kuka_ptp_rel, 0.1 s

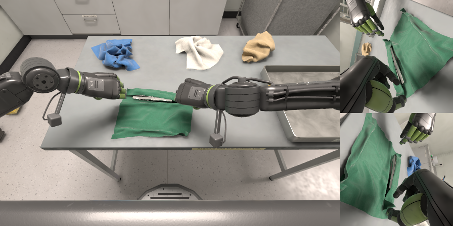R joints 83 47 -102 134 30 -50 27, 410 -57 881, 48 -5 -88, 29 95 11, 11, tips 15 28 124, 15 66 125, 7 44 74, -10 41 66, -22 39 60. L joints 48 66 -55 121 85 -49 -56, 435 180 879, 47 -4 -88, 4 100 -3, 11, tips 15 -28 124, 15 -65 125, 6 -44 74, -10 -40 66, -21 -40 59. Torso joints 372. Base. Head 0 58. Camera 90 1 1326, 53 0 -85, 0 -100 0

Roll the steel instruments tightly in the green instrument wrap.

R: PTP_REL {A1 1.00, A2 0.35, A3 0.15, A4 0.12, A5 4.27, A6 0.50, A7 -0.04}
R: GRIP(11.3)
L: PTP_REL {A1 0.24, A2 0.73, A3 0.14, A4 1.30, A5 0.50, A6 -1.43, A7 3.60}
L: GRIP(11.3)
